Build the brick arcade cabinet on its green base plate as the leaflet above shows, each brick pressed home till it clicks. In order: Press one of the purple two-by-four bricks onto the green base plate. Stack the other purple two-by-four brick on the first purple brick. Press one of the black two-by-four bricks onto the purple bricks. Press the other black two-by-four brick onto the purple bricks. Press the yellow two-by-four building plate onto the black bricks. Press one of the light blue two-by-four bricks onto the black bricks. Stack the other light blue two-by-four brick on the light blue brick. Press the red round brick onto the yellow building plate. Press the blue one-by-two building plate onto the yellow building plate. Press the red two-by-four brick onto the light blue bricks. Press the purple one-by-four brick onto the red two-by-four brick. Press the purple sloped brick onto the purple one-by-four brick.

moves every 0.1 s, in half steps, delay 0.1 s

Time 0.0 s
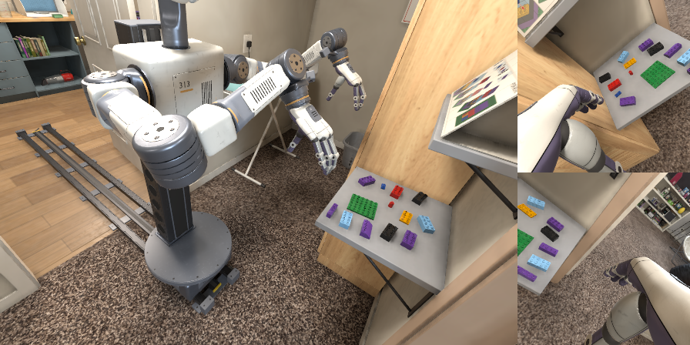C537 R539584385500600500580500440096t515488623i521606624m504606625r487607622l472604602e468557337 L586580480500600500420500560096t515512623i521394624m504394625r487393622l472396602e534580552

hold
L489516498500504500500
L474542493500512500500
L459568490500518500500
L446588486500522500500
L440596485500526500500
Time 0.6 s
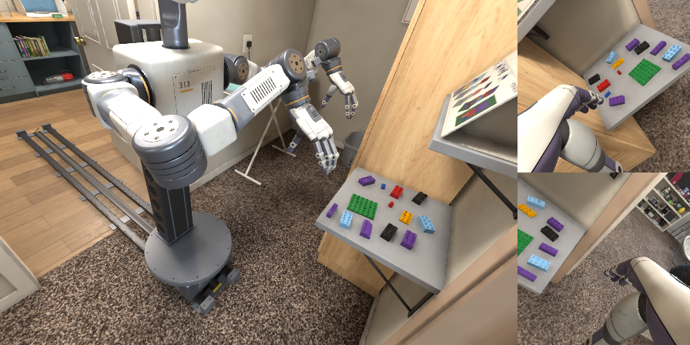C537 R539584385500600500580500440096t515488623i521606624m504606625r487607622l472604602e468557337 L580590478500600500426500567096t515512623i521394624m504394625r487393622l472396602e531592550

L438598485500526500500
L440596485500526500500
L440596483500526500500
L440598483500526502500
L438598485500526502500
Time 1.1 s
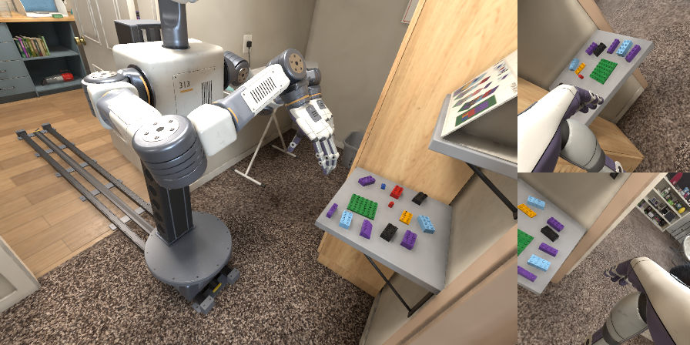C537 R539584385500600500580500440096t515488623i521606624m504606625r487607622l472604602e468557337 L563616474501600500445501583096t515512623i521394624m504394625r487393622l472396602e514615547

L438598485500526500500
L438598485500526500500
L440596485500526500500
L444592484500526500500
L451582487500522500500
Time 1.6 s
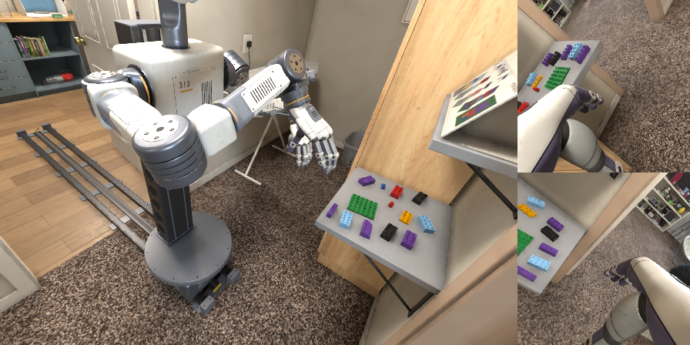C537 R539584385500600500580500440096t515488623i521606624m504606625r487607622l472604602e468557337 L547642470500600500466500594096t515512623i521394624m504394625r487393622l472396602e491624547

L457566490500518500500
L472542493500512500500
L489518496
hold
hold
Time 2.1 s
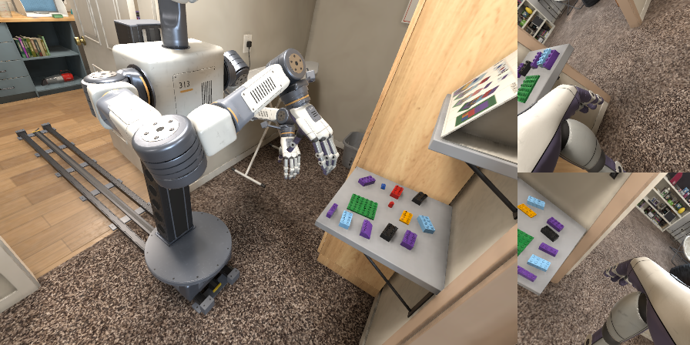C537 R539584385500600500580500440096t515488623i521606624m504606625r487607622l472604602e468557337 L539655468500600500478500597096t515512623i521394624m504394625r487393622l472396602e481625548

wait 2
R501502504504500499500
R500506508508500500500
R498510513515500501500
R497512517520500500500
R496512523526500499500
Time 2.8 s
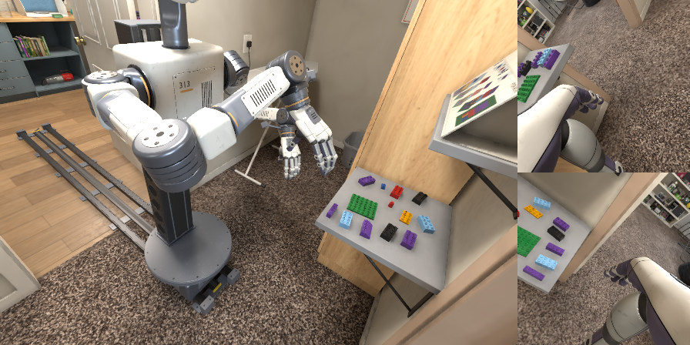C537 R539586387500600508580505440096t515488623i521606624m504606625r487607622l472604602e468559337 L540655468500600500477500597096t515512623i521394624m504394625r487393622l472396602e481625548

R497514527533500500500
R496514531537500501500
R494512534543502502500
R493508536549504503500
R491504538555506502500
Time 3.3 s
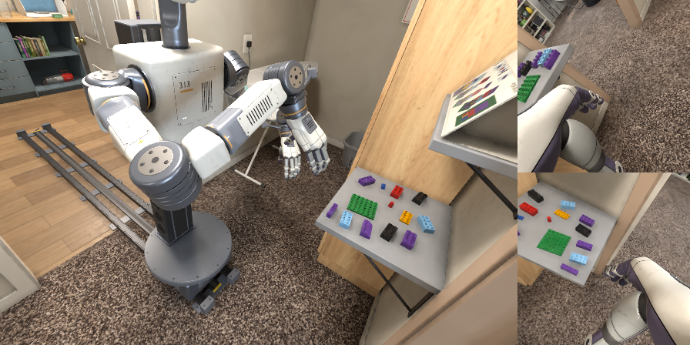C537 R538589397500591541579525445096t515488623i521606624m504606625r487607622l472604602e465569335 L540655468500600500477500597096t515512623i521394624m504394625r487393622l472396602e481625548

R491498536560508503500
R490490532564510504500
R489480527568512505500
R489472518573516506500
R489466506577518510500
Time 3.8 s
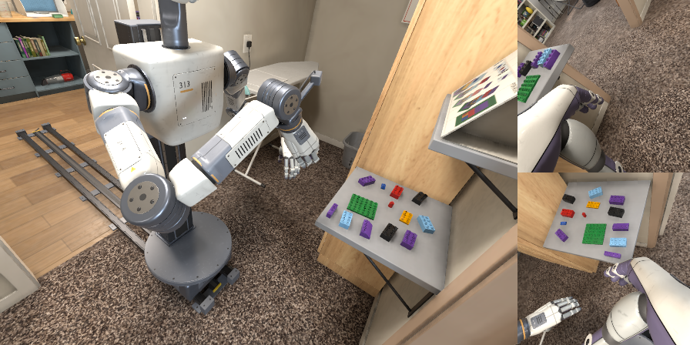C537 R535584407503554584574556462096t515488623i521606624m504606625r487607622l472604602e458586334 L540655468500600500477500597096t515512623i521394624m504394625r487393622l472396602e481625548

R488460492582520511500
R489454474583522510500
R487452456584524512500
R486452436586524514500
R484454416590526515500
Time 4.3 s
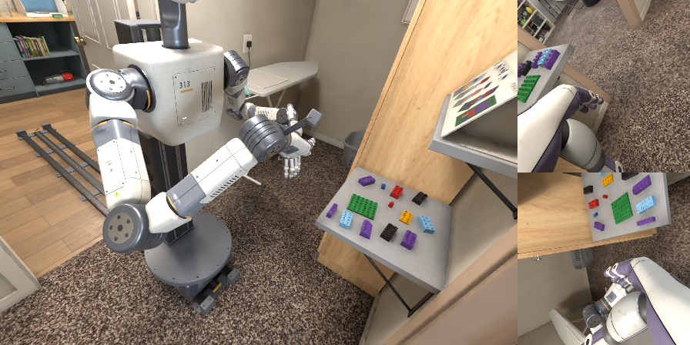C537 R533570401521483596562578501096t515488623i521606624m504606625r487607622l472604602e445606335 L540655468500600500477500597096t515512623i521394624m504394625r487393622l472396602e481625548

R482462394593528517500e416564518
R474472375593528517500
R465484358591528517500
R456496346592530515500
R446510337592530515500e401540535
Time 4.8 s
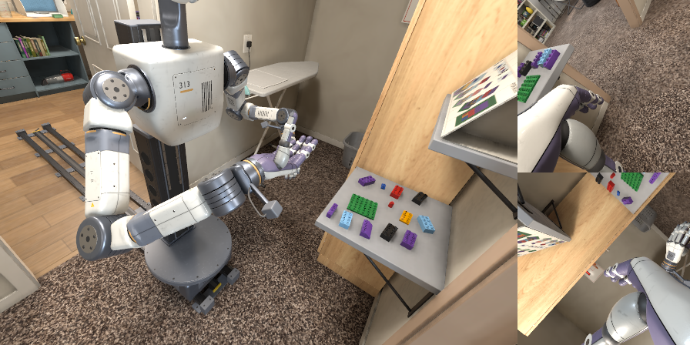C537 R527560367548425545557566550096t515488623i521606624m504606625r487607622l472604602e422622341 L540655468500600500477500597096t515512623i521394624m504394625r487393622l472396602e481625548

R435524331592530513500e397528534
R421536332590530511500e397522536
R409548334589532507500e398516540
R397554345584532504500
R388554363578530501500
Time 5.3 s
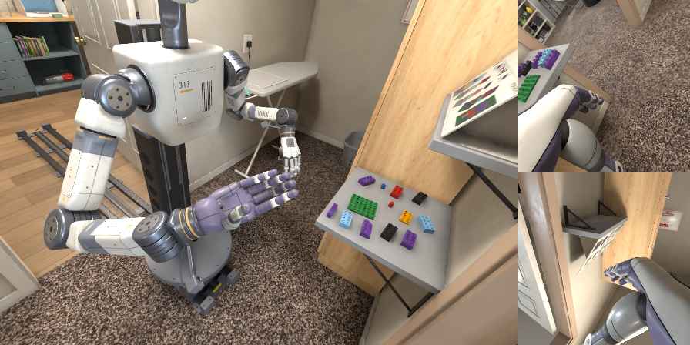C537 R507568319558427462570520569096t515488623i521606624m504606625r487607622l472604602e395629350 L539655468500600500477500597096t515512623i521394624m504394625r487393622l472396602e481625548

R383550388571530499500
R378546407564530496500e409488546
R372542419560530495500
R371540413567534489500
R378544403579538479500
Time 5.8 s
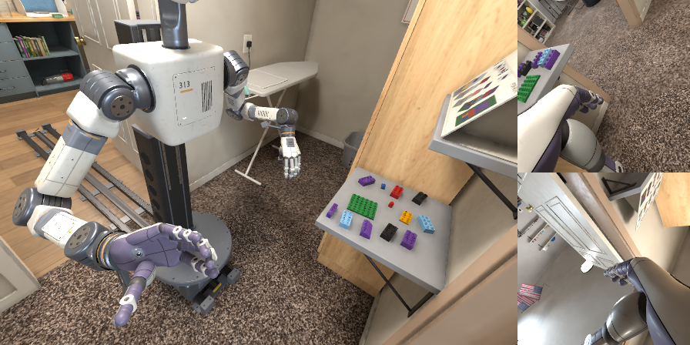C537 R474582289540466415586480548096t515488623i521606624m504606625r487607622l472604602e370627361 L539655468500600500477500597096t515512623i521394624m504394625r487393622l472396602e481625548

R392552407585538474500e477496521
R408560422583536474500e490500514 L500502500
R416570445581532476500e494500511
R422576466579530477500e494500511
R428576485575526477500e492500510
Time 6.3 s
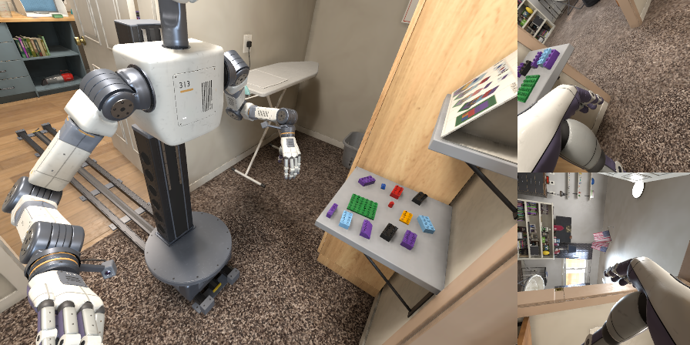C537 R446601269509533406583445489096t515488623i521606624m504606625r487607622l472604602e362623367 L539655468500600500477500597096t515512623i521394624m504394625r487393622l472396602e481625548

R422570497573526480500e481492510
R409560503568528483500e469478510
R396544510562530486500e459466510
R395530516557530487500e455460509
R406516522551530490500e458458506
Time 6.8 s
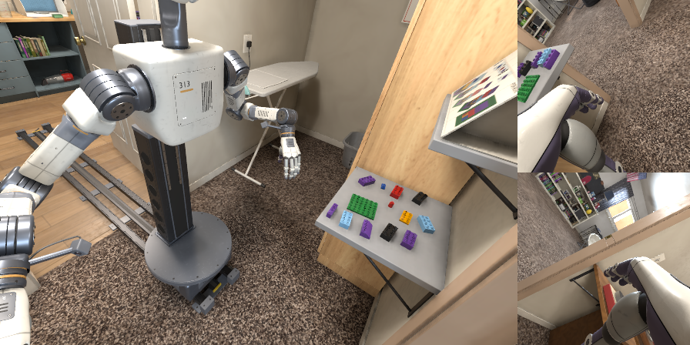C537 R421618271500582443564456437096t515488623i521606624m504606625r487607622l472604602e355619370 L539655468500600500477500597096t515512623i521394624m504394625r487393622l472396602e481625548

R420506528545528491500e462458503
R432500529539526492500e466460502
R443496529535524493500e472464501
R453492529531520494500e476466501
R461490528527516495500e480470500
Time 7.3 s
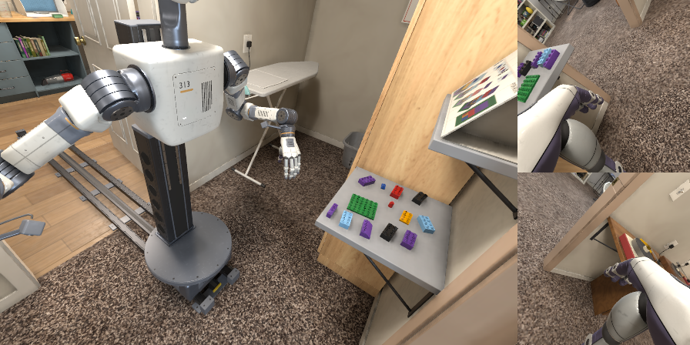C537 R402620280498598478542481411096t515488623i521606624m504606625r487607622l472604602e345609371 L539655468500600500477500597096t515512623i521394624m504394625r487393622l472396602e481625548

R468490526524516497500e484472499
R474490523520514498500e487476498
R481490518516510497500e489480498 L500500500
R487492515512506498500e491484498
R490494510508504500500e496490499
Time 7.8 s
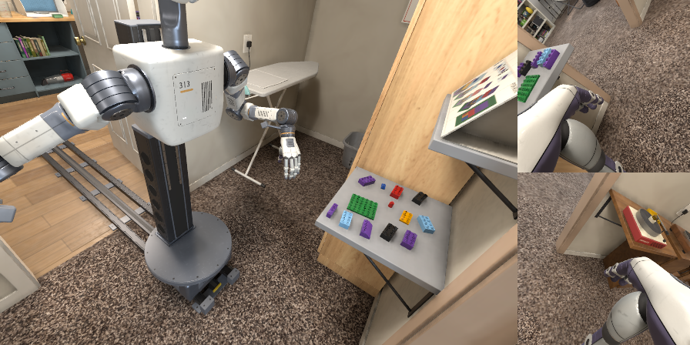C537 R395617286500600497531497405096t515488623i521606624m504606625r487607622l472604602e341602372 L539655468500600500477500597096t515512623i521394624m504394625r487393622l472396602e481625548

Re498494498
R498498500502502500500
hold
R500500500
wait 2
B500500503
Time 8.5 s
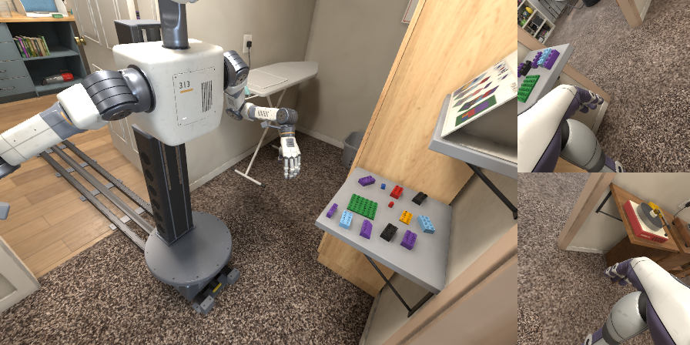C537 R394617288500600500529500404096t515488623i521606624m504606625r487607622l472604602e340601371 L539655468500600500477500597096t515512623i521394624m504394625r487393622l472396602e481625548

B500500509
B500500516
B501500522
B501500528
B501500535
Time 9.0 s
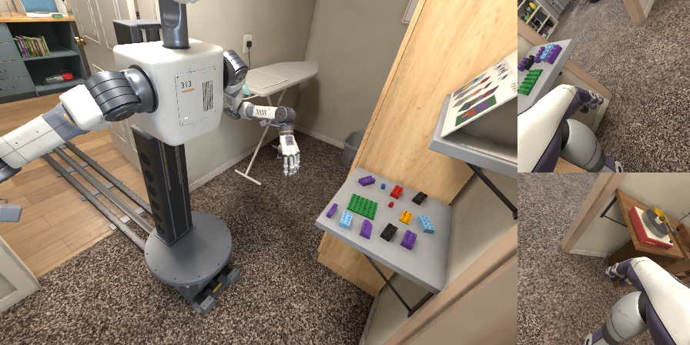C537 R401617286500600500533500406096t515488623i521606624m504606625r487607622l472604602e344601367 L539655473500600500473500596096t515512623i521394624m504394625r487393622l472396602e477625550

B501500541
B501500546
B501500551
B501500556
B501500561
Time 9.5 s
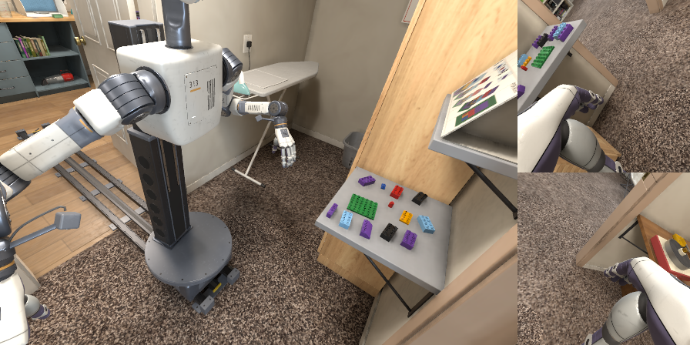C537 R429617283500600500548500412096t515488623i521606624m504606625r487607622l472604602e360601354 L535655490500600500458500591096t515512623i521394624m504394625r487393622l472396602e461625556

B502499566
B502499569
B502500573
B502499575
B502499578
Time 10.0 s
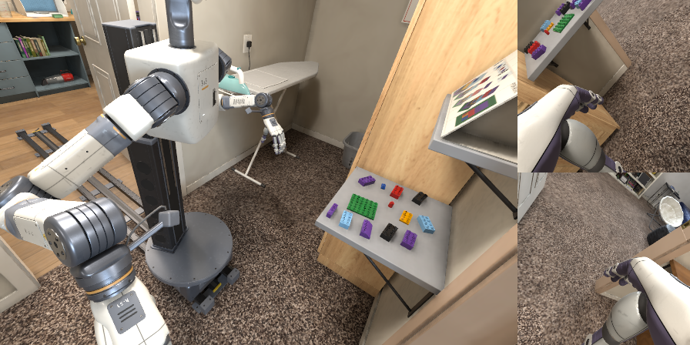C537 R474617288500600500569500427096t515488623i521606624m504606625r487607622l472604602e389601339 L524655514500600500436500577096t515512623i521394624m504394625r487393622l472396602e436625560

B502499581
B502498583
B502498583
B502499584
B502499584
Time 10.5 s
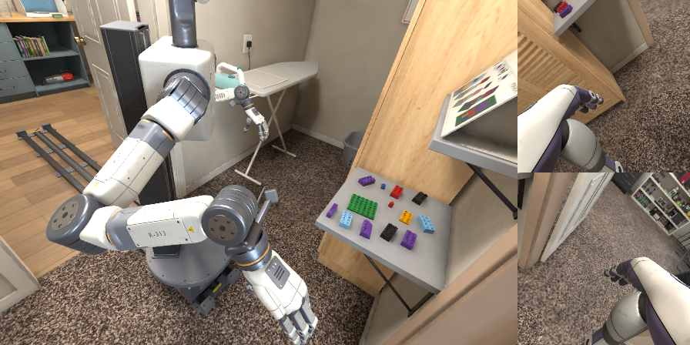C537 R524617308500600500588500452096t515488623i521606624m504606625r487607622l472604602e427601330 L502655539500600500416500554096t515512623i521394624m504394625r487393622l472396602e404625555

B502498583
B502498583
B501498581
B501498580
B501498578
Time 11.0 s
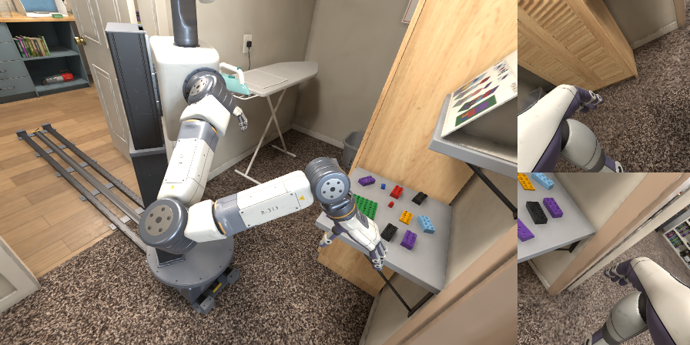C537 R566617343500600500598500482096t515488623i521606624m504606625r487607622l472604602e467601334 L474655556500600500403500525096t515512623i521394624m504394625r487393622l472396602e375625540

B501497575
B501498571
B501498567
B500498563
B500498560
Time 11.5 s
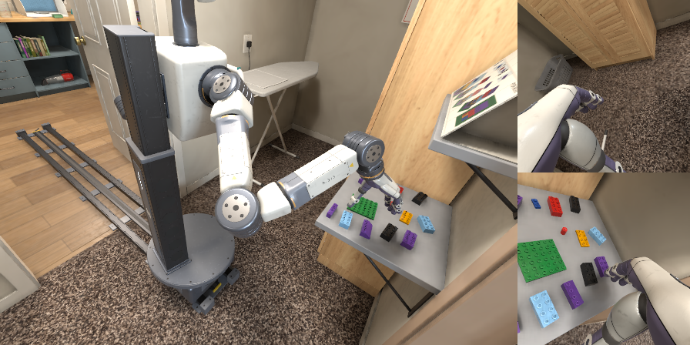C537 R593617383500600500599500510096t515488623i521606624m504606625r487607622l472604602e500601348 L445655562500600500400500497096t515512623i521394624m504394625r487393622l472396602e354625520

B501499554
B500499549
B500499543
B500499538
B500499532
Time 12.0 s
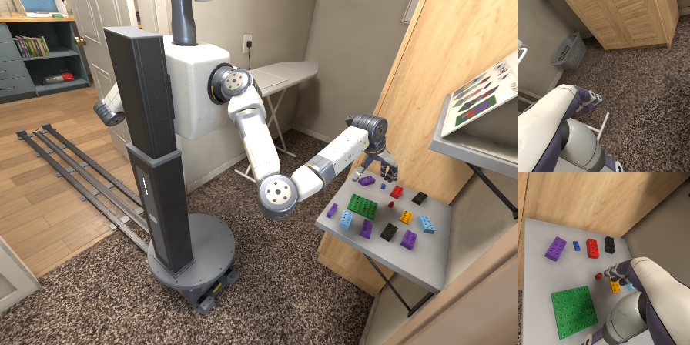C537 R604617416500600500595500530096t515488623i521606624m504606625r487607622l472604602e521601362 L423655561500600500403500477096t515512623i521394624m504394625r487393622l472396602e343625502

B500500525
B500500519
B500500513
B500499507
hold
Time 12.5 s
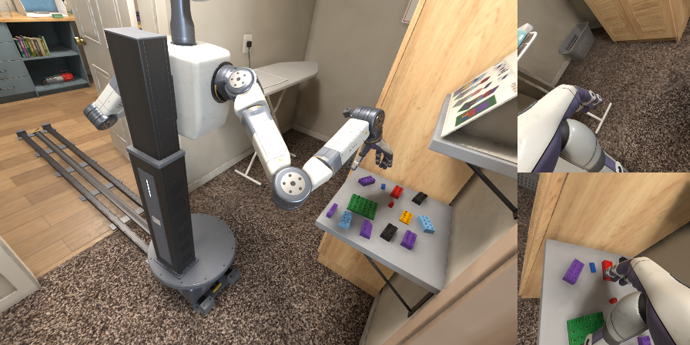C537 R607617431500600500592500538096t515488623i521606624m504606625r487607622l472604602e528601370 L413655559500600500405500468096t515512623i521394624m504394625r487393622l472396602e339625493

hold
hold
hold
hold
hold
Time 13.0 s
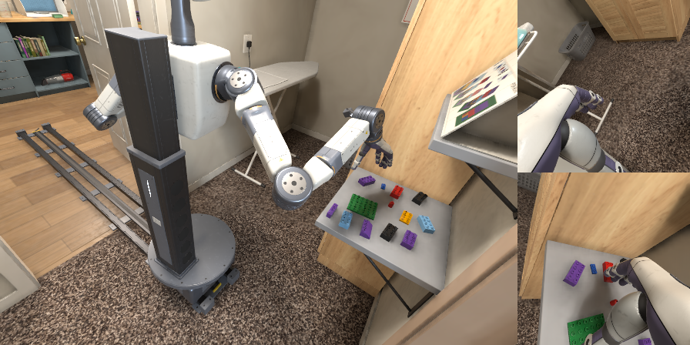C537 R607617432500600500592500539096t515488623i521606624m504606625r487607622l472604602e529601370 L413655559500600500405500468096t515512623i521394624m504394625r487393622l472396602e339625493

E498500
E485497
E462493
E433487
E403481
E377476
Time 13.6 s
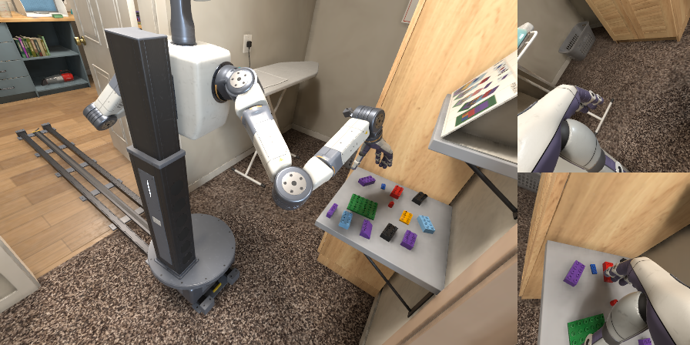C537 R607617432500600500592500539096t515488623i521606624m504606625r487607622l472604602e529601371 L413655559500600500405500468096t515512623i521394624m504394625r487393622l472396602e339625493

E357472
E344470
E338469
E340469
E349471
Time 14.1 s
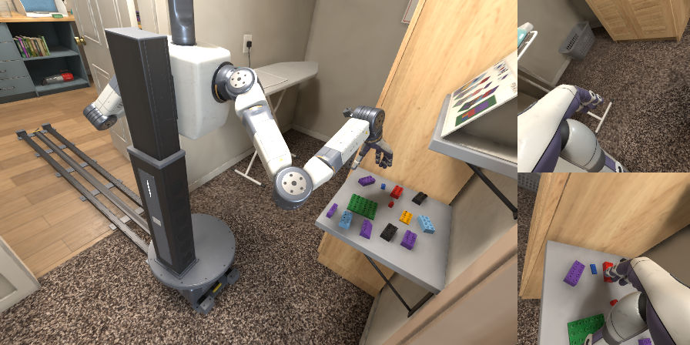C537 R607617432500600500592500539096t515488623i521606624m504606625r487607622l472604602e529601371 L413655559500600500405500468096t515512623i521394624m504394625r487393622l472396602e339625493

E366474
E389479
E417484
E449490
hold
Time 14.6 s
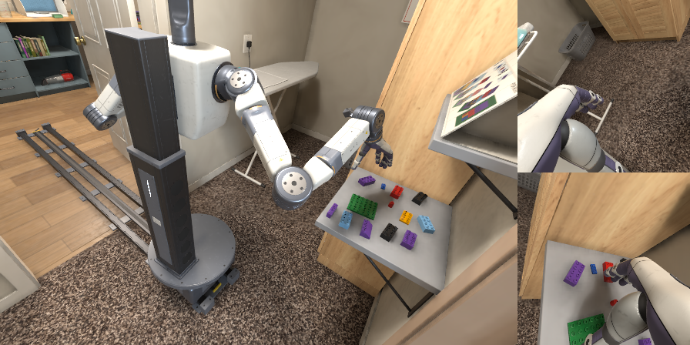C537 R607617432500600500592500539096t515488623i521606624m504606625r487607622l472604602e529601371 L413655559500600500405500468096t515512623i521394624m504394625r487393622l472396602e339625493

hold
hold
hold
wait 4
Ri501500500m501500500r500484501l500495502
Ri502500500r500456492l502471507
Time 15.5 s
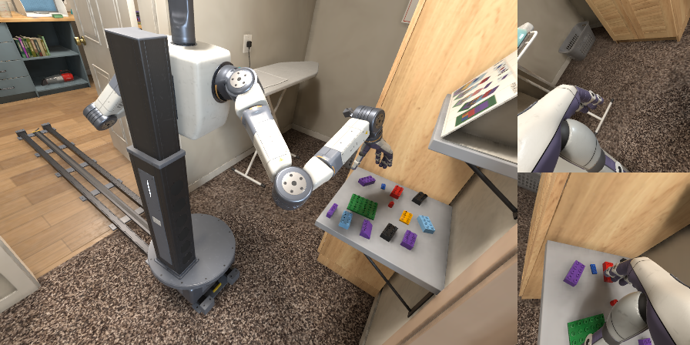C537 R607617432500600500592500539096t515488623i521606624m504606625r487607622l472604602e529601371 L413655559500600500405500468096t515512623i521394624m504394625r487393622l472396602e339625493

Ri502500500m502500500r502438465l506442491
Rr503452448l507442463
Rr502479458l505467455
Rl501493467
Rr500500495l500500489
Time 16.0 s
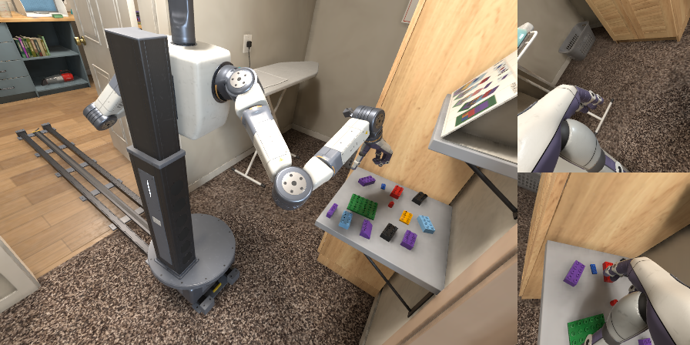C537 R607617432500600500592500539096t515488623i523606624m506606625r490540574l479538573e529601371 L413655559500600500405500468096t515512623i521394624m504394625r487393622l472396602e339625493

Rt500503501i501496501m500496500r500500496l500500495
R513500512t500505501i501492501m500495500
R530500526500498500500i500493501m500495500
R548520545500496500500t500506501m500495500
R562546558500494500500m500498500
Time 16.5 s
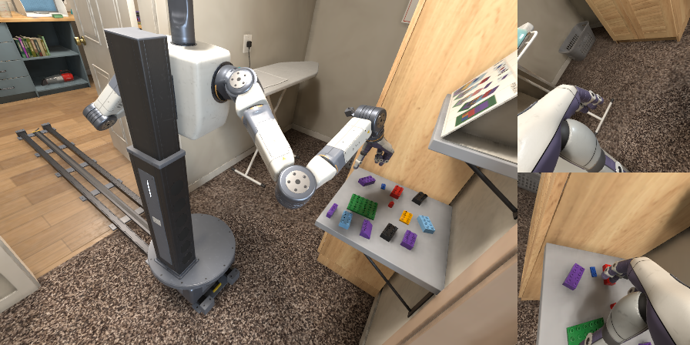C537 R610617434500600500592500539093t515492624i524598625m506602625r490540567l478539560e532600372 L413655559500600500405500468096t515512623i521394624m504394625r487393622l472396602e339625493

R566566561500494500500t500513502i500494501m500494500r500501498l501501498
R564574558t500503500i500499500m500498500r500501499l501500500e551478528
R546572543502496498500t500510501i500495501m500494500r500501498l501501498e538482523
R531560528t500495499i500503499m500501500r500500501l500500501
R515536513
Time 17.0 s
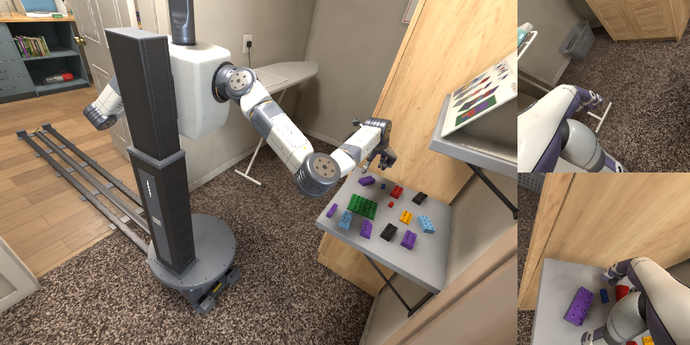C537 R625633449499600500590501543079t515502625i524595626m506596625r490541565l479539559e546594379 L413655559500600500405500468096t515512623i521394624m504394625r487393622l472396602e339625493

R505516505
R500504500500500500500
hold
Rt500502500i500496500m500496500
R496506501t500507501i500495501r500500499
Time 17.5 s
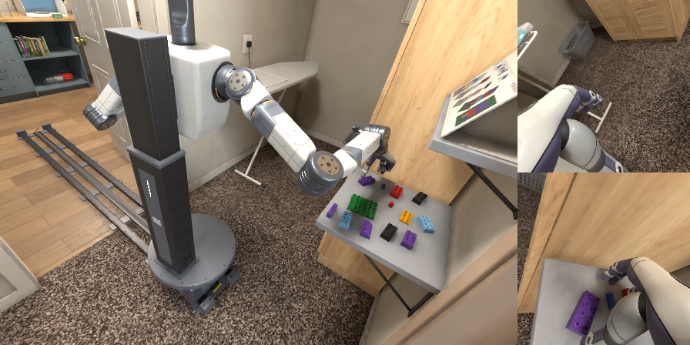C537 R627638450500600500590500544085t515497625i524597625m506597625r490540566l479539560e548594380 L413655559500600500405500468096t515512623i521394624m504394625r487393622l472396602e339625493

R490514502t500501500i500497500m500498500
R492520500t500508501i500495501m500496500l500500499
R496522499t500498499i500500499m500499500l501500500
R500524500t500506500i500497500m500495500l500500499
R500526502t500497499i500502500m500501500l500500501
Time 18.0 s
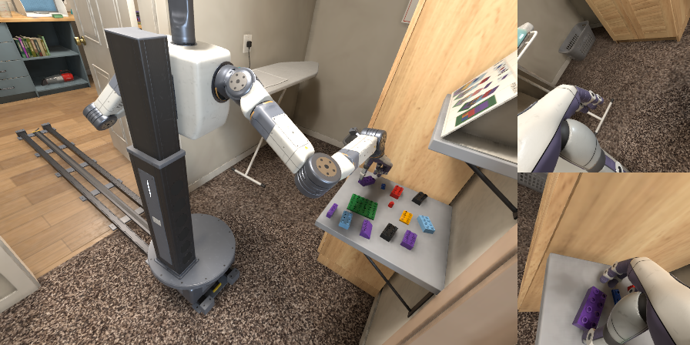C537 R626642451500600500590500544074t515502625i524591625m506592625r490540566l479539559e546596380 L413655559500600500405500468096t515512623i521394624m504394625r487393622l472396602e339625493

R500526500i500502500
R500524500r500500501
R500514500
R500506500
hold
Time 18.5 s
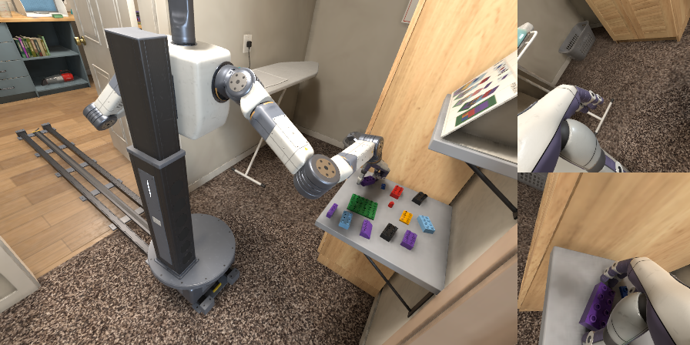C537 R626648451500600500590500544077t515501624i524593625m506593625r490540566l478539560e546597381 L413655559500600500405500468096t515512623i521394624m504394625r487393622l472396602e339625493

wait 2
R500502500
R500504500
R500504500
R500504500
R500506500
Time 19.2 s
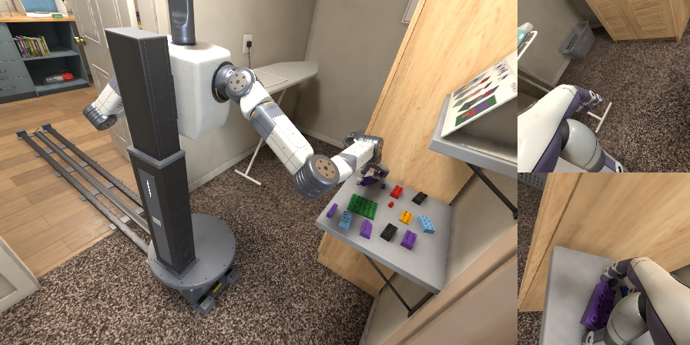C537 R626648451500600500590500544077t515501624i524593625m506593625r490540566l478539560e546597381 L413655559500600500405500468096t515512623i521394624m504394625r487393622l472396602e339625493

R500506500
R500500500m501501500
hold
Rm501501500
hold
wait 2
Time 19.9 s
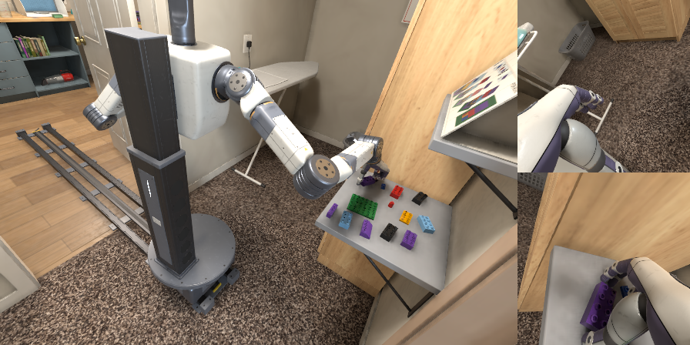C537 R626648451500600500590500544078t515501624i524593625m507593625r490540566l478539560e546598381 L413655559500600500405500468096t515512623i521394624m504394625r487393622l472396602e339625493

R500494498t500505500i500495500m500495500
R500488498500502500500
R500490500t500505500i500495500m499495500
Rt500505500i500495500m500495500
Rt500505500i500495500m500495500
Rt500505500i500495500m500495500
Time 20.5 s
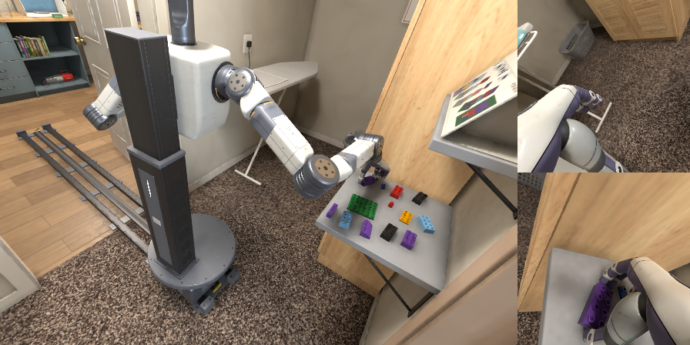C537 R626647451500600500590500543066t515506624i524587625m506587625r490540566l478539560e546597381 L413655559500600500405500468096t515512623i521394624m504394625r487393622l472396602e339625493

Rt499500500i500495500m500495500
Rt500507500i500497500m500497500r500500499l501500499
R498496498500498500500t501524497i499490499m500490498r500500497l501500497
R493484487500494500500t503540491i499483498m499484496
R484472471500488500500t504543489i498480497m499481495r500500497l501500497
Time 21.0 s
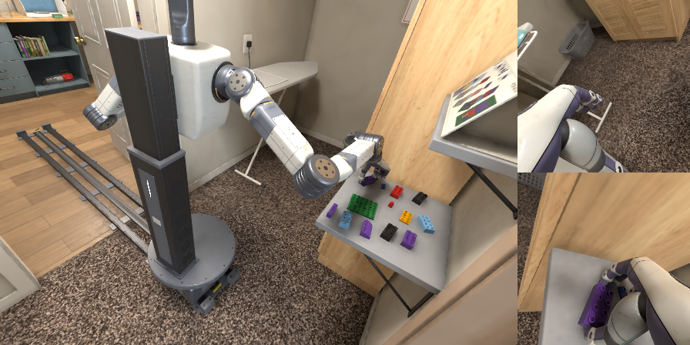C537 R626646451500600500590500544059t515509624i524583625m507583625r490540565l479539559e546597380 L413655559500600500405500468096t515512623i521394624m504394625r487393622l472396602e339625493

R470470447500476500500t504543488i498477496m499478494r500500497l501500497
R457472425500464500500r500500497
R451478412500456500500r500500497l500500498e428518462
R448486411500454500500r500500497l500500498e431528474
R451498412500454500500e439524480
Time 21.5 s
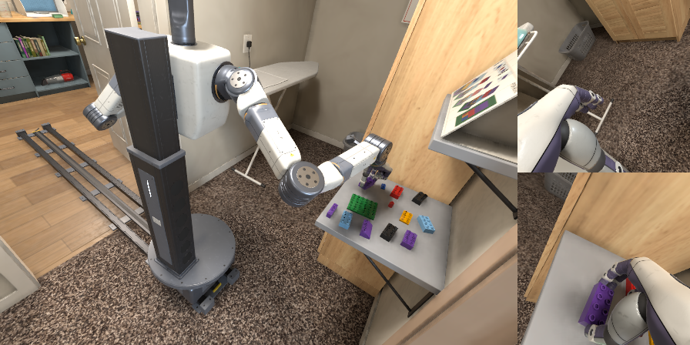C537 R617639435500600500576500565057t515511624i523583625m506583625r490540561l479539555e533599372 L413655559500600500405500468096t515512623i521394624m504394625r487393622l472396602e339625493

R453506416500456500500r500501497l500501498e447530493
R463518434500466502500e462530502
R474526456500478502500
R488518480t503543488r499501499l500501499
R497506495
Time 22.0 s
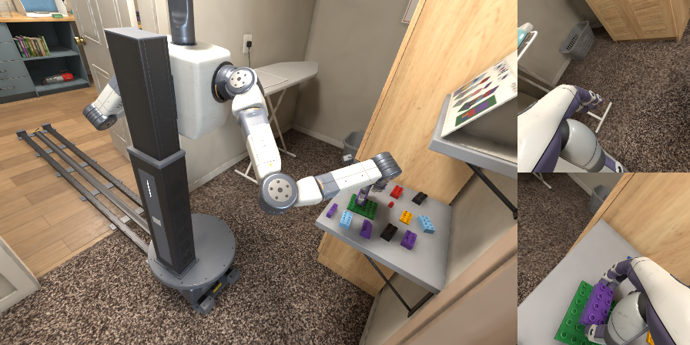C537 R606642416500600501551499586057t515511624i523583625m506583625r490541557l479540552e520606370 L413655559500600500405500468096t515512623i521394624m504394625r487393622l472396602e339625493

R500502500498500500500
Rr500502499l500501499
hold
R500504498500498500500
R500506498500498502500
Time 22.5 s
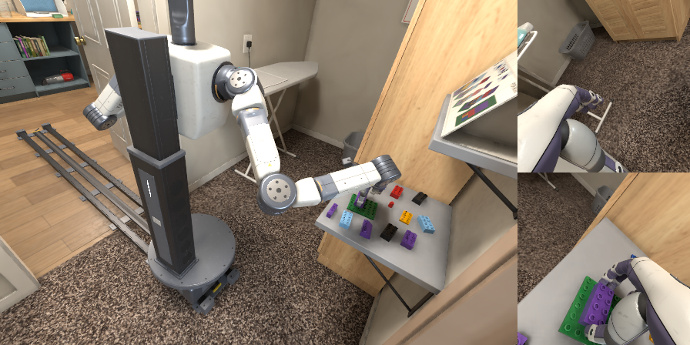C537 R606643415500600500550500587057t515511624i523583625m506583625r490543556l478542551e520606370 L413655559500600500405500468096t515512623i521394624m504394625r487393622l472396602e339625493

R500508498500498502500
R500506500
R500506500
R500508500
R500514500
